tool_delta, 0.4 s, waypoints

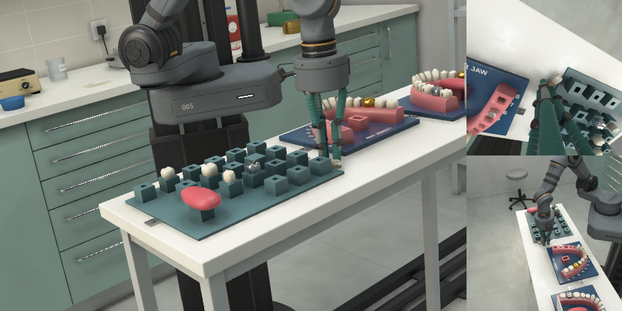R 129 406 1109, -1 100 0, 25 0 -97, 17. Base. Camera 390, -5 32 94, 99 14 0

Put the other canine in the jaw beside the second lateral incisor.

R500500501500500499493 B500500500
